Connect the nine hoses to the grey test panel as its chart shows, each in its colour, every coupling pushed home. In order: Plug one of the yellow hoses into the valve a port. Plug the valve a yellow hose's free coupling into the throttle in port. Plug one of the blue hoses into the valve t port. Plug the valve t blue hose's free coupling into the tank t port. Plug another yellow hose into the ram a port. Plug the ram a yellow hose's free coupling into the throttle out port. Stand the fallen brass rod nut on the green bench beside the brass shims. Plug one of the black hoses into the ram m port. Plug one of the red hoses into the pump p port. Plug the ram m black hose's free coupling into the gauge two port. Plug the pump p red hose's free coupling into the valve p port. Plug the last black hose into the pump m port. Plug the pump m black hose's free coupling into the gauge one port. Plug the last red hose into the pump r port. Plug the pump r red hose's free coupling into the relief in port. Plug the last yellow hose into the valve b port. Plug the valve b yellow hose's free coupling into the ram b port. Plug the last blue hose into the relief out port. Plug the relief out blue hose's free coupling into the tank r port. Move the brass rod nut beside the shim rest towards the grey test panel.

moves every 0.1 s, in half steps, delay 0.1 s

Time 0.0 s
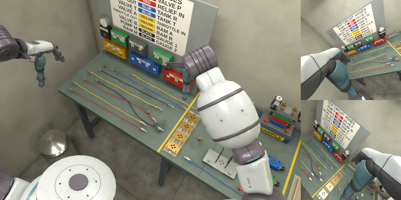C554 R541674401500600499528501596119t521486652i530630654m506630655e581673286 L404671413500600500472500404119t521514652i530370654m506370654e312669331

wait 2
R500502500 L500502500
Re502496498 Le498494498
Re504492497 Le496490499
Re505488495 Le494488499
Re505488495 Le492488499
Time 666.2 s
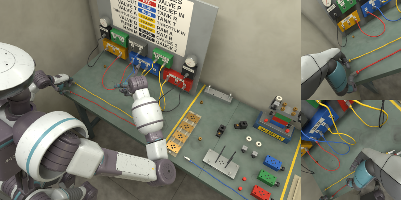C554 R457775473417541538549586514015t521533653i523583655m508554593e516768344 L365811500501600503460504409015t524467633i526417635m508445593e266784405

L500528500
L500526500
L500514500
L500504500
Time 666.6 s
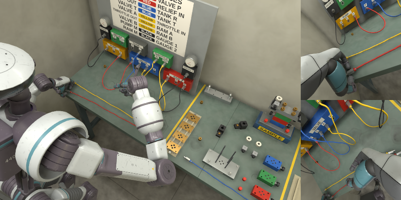C554 R457775473417541538549586514015t521533653i523583655m508554593e516768344 L365816500501600503460503408015t524467633i526417635m508445593e267785402

Li499500500
hold
Lt500499500i500502500
Lt500496500i500505500
L500500500500502500500
Lt500496500i500505500
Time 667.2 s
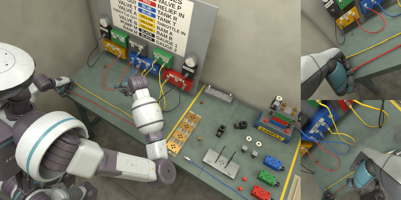C554 R457775473417541538549586514015t521533653i523583655m508554593e516768344 L365816500501600503460504408013t524466633i526419635m508445593e267785402

L500500500500500500500i500505500
Li500505500
Lt500498500i500505500
Lt500498500i500502500
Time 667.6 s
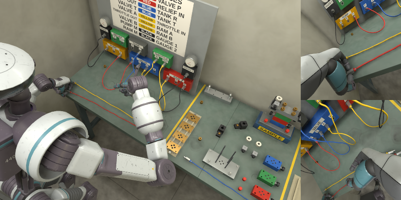C554 R457775473417541538549586514015t521533653i523583655m508554593e516768344 L365816500501600503460504409006t524462633i527425635m508445593e266785402

Lt500500499i500501499
Lt501496498i501505497m500500497
Lt501492497i502508496m500501496
Lt501491496i501508496
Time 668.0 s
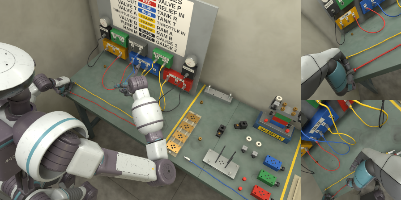C554 R457775473417541538549586514015t521533653i523583655m508554593e516768344 L365816500501600503460503409005t524461633i527427635m508445592e266785402

Lt501490497i501509497m500500496
L500498500m500500496
L500486500m500500496
L504470499t502490496i502510495m500500496
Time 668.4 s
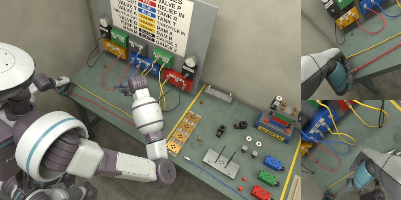C554 R457775473417541538549586514015t521533653i523583655m508554593e516768344 L365816500501600503460504409002t524460632i527428635m508446587e266785402

L520454497504504497500i502510495m500500496
L538446494505508495500
L553446489507512493500t501490496m500500496
L565448488509516491500
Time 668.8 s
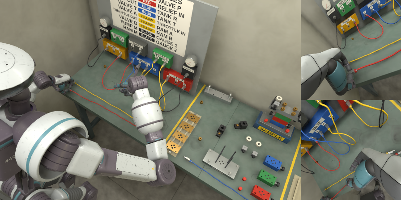C554 R457775473417541538549586514015t521533653i523583655m508554593e516768344 L370807499503600505457506410001t524459633i527429635m509446582e267785406

L571454487509518491500
L575458486510520488500m500498499
L579466485512524486500
L578476483512524486500
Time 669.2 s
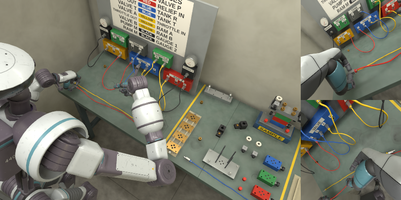C554 R457775473417541538549586514015t521533653i523583655m508554593e516768344 L383798497509599511448514416001t524459633i527429635m509446579e272788413

L577480486514524486500
L577484486514524484500
L577484486514526484500
R498502500 L577484486514526486500
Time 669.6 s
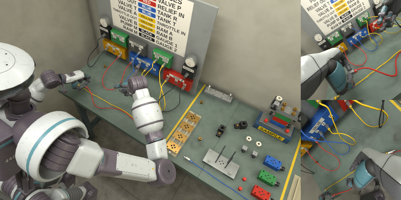C554 R457775473417541538549586514015t521533653i523583655m508554593e516768344 L400793494521596518436527428002t524459633i527429635m509444579e277790417

R483508509 L577484486514524486500
R469514519 L577486486512524484500
R452522528 L577488488512526484500
R441526534 L573486490512526486500
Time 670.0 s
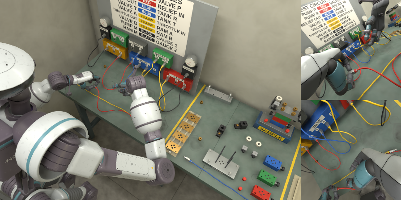C554 R455776474417541538549586514015t521533653i523583655m508554593e514770346 L417789491534591522428541444002t524459633i527429636m509444579e282791423

R446524529 L561488490510520486500
R465516520500502500500 L545490493508514489500
R483508509 L525496494505508493500
hold
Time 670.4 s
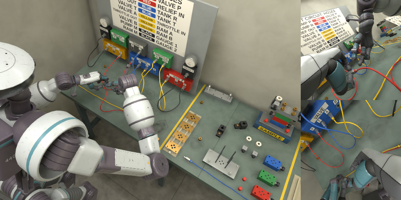C554 R443781481417541538549586514015t521533653i523583655m508554593e508774353 L433786489546585524424552461002t524459633i527429636m509444579e287791430

hold
hold
hold
R492506499503502504500
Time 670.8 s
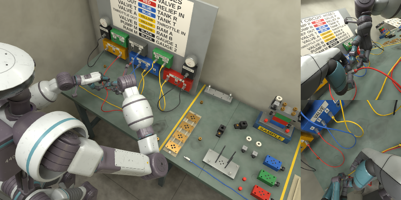C554 R443781481417541538549586514015t521533653i523583655m508554593e508775354 L434785489548585524424553462002t524459633i527429636m509444579e287791431

R484510499507502507500
R476514500511504506500
R474516504511504506500
R473516508
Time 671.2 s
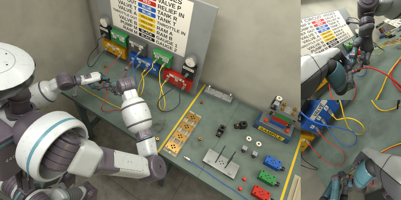C554 R440783481416536541546587517015t521533653i523583655m508554593e505778351 L434786489548585524424553462002t524459633i527429636m509444579e287791431

R477512510
R487504508
R494502503
L500500500
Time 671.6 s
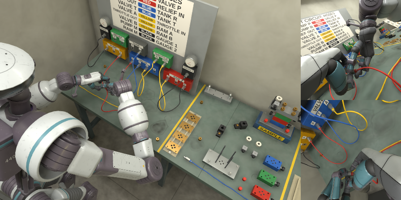C554 R435785483416534543545587519015t521533653i523583655m508554593e502781351 L434786489548585524424553462002t524459633i527429636m509444579e287791431

hold
Rt500501500
Rt500504500i500496500
hold
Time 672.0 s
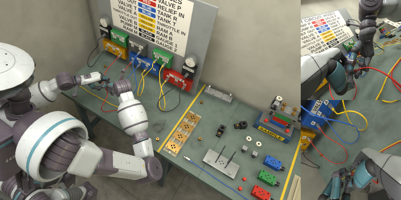C554 R435785483416534543545587519015t521533653i523583655m508554593e502781351 L434786489548585524424553462002t524459633i527429636m509444579e287791431

Rt500504500i500496500
Rt500503500i500496500
Rt500503500i500496500
Rt500503500i500496500
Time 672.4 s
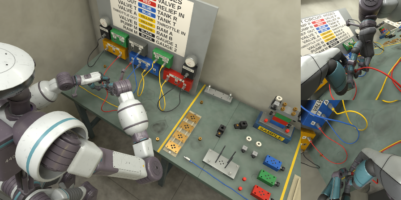C554 R435785483416534543545587519008t521538653i523578655m508554593e502781351 L434786489548585524424553462002t524459633i527429636m509444579e287791431

Rt500503500i500496500
Rt500504500i500496500
Rt500504500i500501500
Rt500504500i500501500
Rt500504499i501494499m500500499 Lt503490496
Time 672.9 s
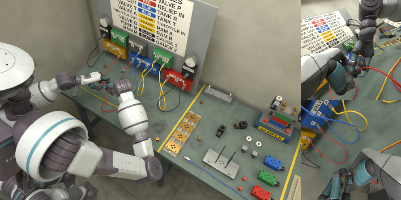C554 R435785483416534543545587519003t521541653i524575655m508554593e502781351 L434786489548585524424553462002t524459633i527429636m509444579e287791431

Rt501512496i502484495m500500496
Rt502520493i504476492
R500500500t502522492i504477491m500500496
R500500500502500500500t502523492i504477491m500500496
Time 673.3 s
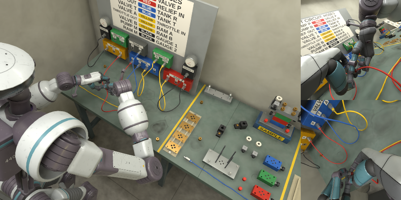C554 R435785483416534543545587519001t521542653i524573655m508554590e502781351 L434786489548585524424553462002t524459633i527429635m509444579e287791431

Rt503522492m500500496
Rm500500496
Rm500500496
Lt501493497i501508496
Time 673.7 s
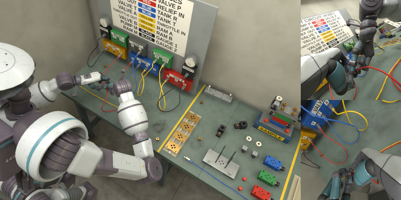C554 R435785483416533543545587520000t521543653i524573655m508555586e501781351 L434786489548585524424553462002t525459633i527429635m509444579e287791431

Rm500500496 Lt500498499i500503499
L500500500500502500500t500501500i500499500
hold
Rm500501498 Lt500501500i500499500
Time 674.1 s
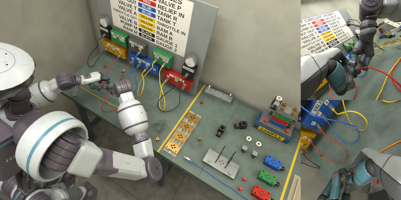C554 R435785483416533543545587520001t521543653i524573655m508555581e501781351 L434785489548585523424553463003t524460633i527428636m509444579e286791431

Lt500501500i500499500
Lt501503500i500497500
Lt501508501i499490500m500501504
L498500502t500511501i498488499m500502508
L489494518500498500500t500508500m500502509
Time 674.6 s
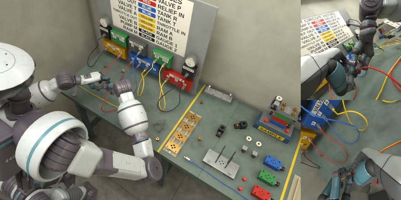C554 R435785483416533543545587520001t521543653i524573655m509556579e501781350 L434786489548585523424553463009t525464633i527424636m509444580e286791431

L477484536t499502500i499496500m500501508
L466464550m500500506
L456448556t500498500
L442442556498494502500
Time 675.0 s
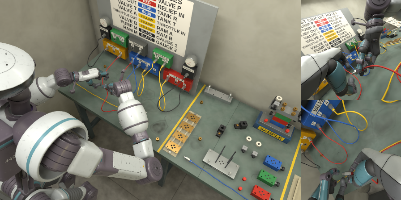C554 R435785483416533543545587520001t521543653i524573655m509556579e501781350 L431783494548585524424553462019t524470634i525415635m509446590e282786437

R500496500500502500500e506496501 L433448549496486503500m500500501
R498478498499508504500 L427472536497476505500
R496456501499514506500 L425498526497468507500
R491436508500522510500 L424512520495464509500
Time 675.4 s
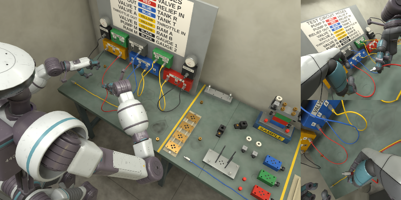C554 R435783483417533545544588518001t521543653i524573655m509556579e502781351 L416772506544586526427551454018t524469634i525415635m508446592e273779441

R489424518498528512500 L426516520495462509500
R486430539498532514500 L428518520495462507500
R484444561499534516500 L434518519495464507500
R480464580499532516500e452512581 L448514514495472507500
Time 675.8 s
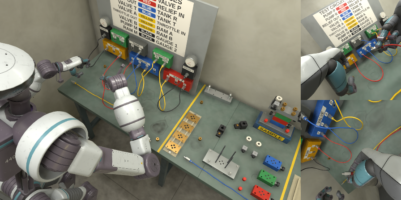C554 R433769487425526560539592509001t521543653i524573655m509556579e498783358 L399774511532589533440546435018t524469633i525415635m508446593e273784427

R481482594498530514500e449506585 L465508510497480507500
R482494602498528512500e436510583 L483506505
R482500602498526512500e420516582 L494504501500496502500
R480502602500526510500e413514579
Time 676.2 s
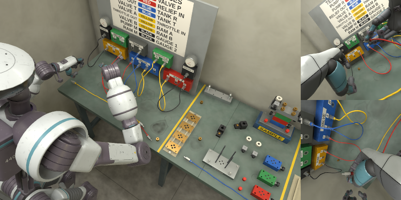C554 R430763507437520575530596499001t521543653i524573655m509556579e486785376 L391776513524591535449542425018t524469633i525415635m508446593e274787421

R480502602500526510500e409508575
R480504602500528512500e417498574
R480512602498530512500
R481532594498530512500
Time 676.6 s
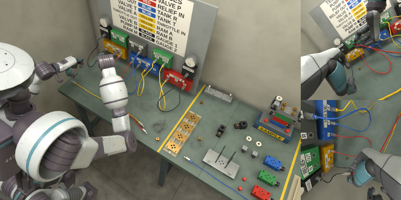C554 R426763530451516585520598493001t521543653i524573655m509556579e468786392 L391776513524591535449542425018t524469633i525415635m508446593e275787421

R481552582500532512500
R486580553498532512500e400526506 L500500500
R491594530498528511500e388536486
R504592526499522508500e411528486
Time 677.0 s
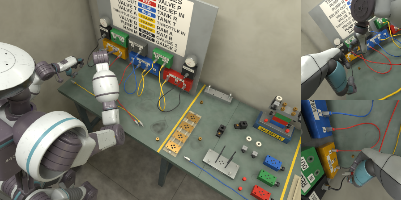C554 R423771547466514593510599489001t521543653i524573655m509556579e450787400 L391777513523591535449542425018t524469633i525415635m508446593e275787421

R516576536501516506500e445508499
R530558546501510504500e482492517
R534542549498506502500e508480527
R533530543498504500500e523478529
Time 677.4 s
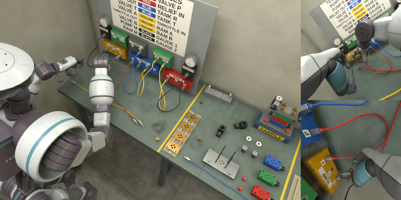C554 R425789555479512597502599488001t521543653i524573655m509556579e438789400 L390776513524591535449542425018t524469633i525415635m508446593e275787421

R528514536e524478524
R517508520e516488514
hold
hold
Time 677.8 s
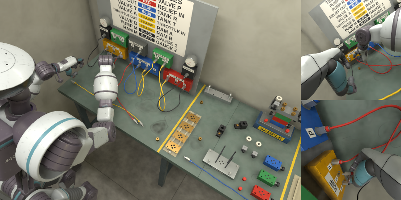C554 R431793563481513597501599487001t521543653i524573655m509556579e442785405 L391777513524591535449542425018t524469633i525415635m508446593e275787421

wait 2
R500502500
hold
R502502502
hold
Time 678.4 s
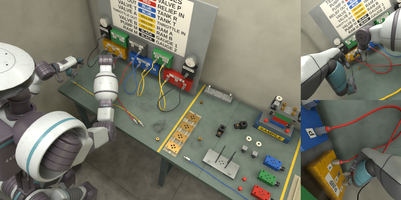C554 R431794563481513597502599487001t521543653i524573655m509556579e442785405 L391777513524591535449542425018t524469633i525415635m508446593e275787421

hold
hold
R500498502
R503498506500502500500
R506496509500504500500e481496509
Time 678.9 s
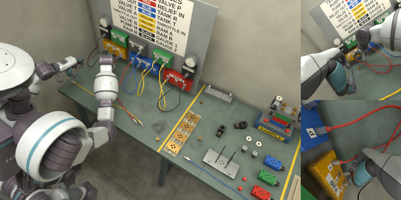C554 R431794563481513597502599487001t521543653i524573655m509556579e442785406 L391777513524591535449542425018t524469633i525415635m508446593e275787421

R506496509500504500500e475496510
R504498510500504500500e485496508
R504500510
R505500507
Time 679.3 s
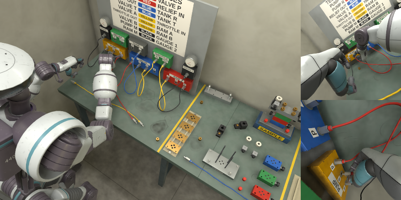C554 R432793565484513598501599487001t521543653i524573655m509556579e439784407 L390777513524591535449542425018t524469633i525415635m508446593e275787421

R507498507
R507500507
R506500509
R506498511e511490508
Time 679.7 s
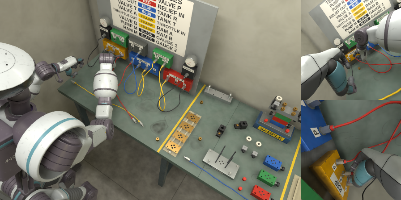C554 R433793567484513598501599486001t520543653i524573655m509556579e439784408 L391777513524591535449542425018t524469633i525415635m508446593e275787421

R508498511e514490510
R502502502
R498502498
R498500498
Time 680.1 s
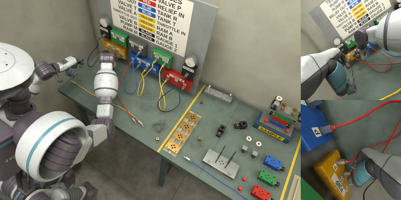C554 R434794567484513598501599487001t521543653i524573655m509556579e440783409 L391777513524591535449542425018t524469633i525415635m508446593e275787421

hold
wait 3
Lt500501502i500498503m500500502
Lt500509511i500488513m499498517
Lt500525519i503472519m498485541
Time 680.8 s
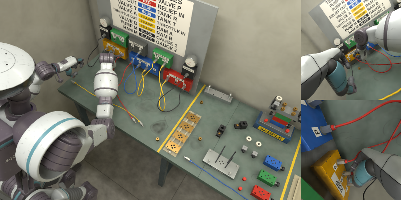C554 R434793567484513598501599487001t521543653i524573655m509556579e440783409 L391777513524591535449542425019t524469634i525414636m508446593e275787421

Lt501535516i503463513m499449555
Lt498534506i508471504m501435541
Lt497521500m502442518
Lm502468503
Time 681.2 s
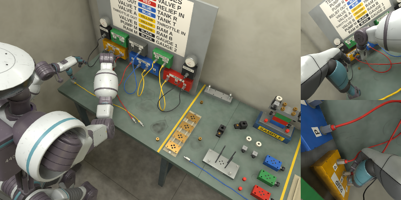C554 R434793567484513598501599487001t521543653i524573655m509556579e440783409 L391777513524591535449542425082t525499653i528379655m506415646e275787421

hold
Li501500500
Rt503522492 Lt500497501
R500498498t502519494i503480493m500500501 Lt500492502i500503501m500504500
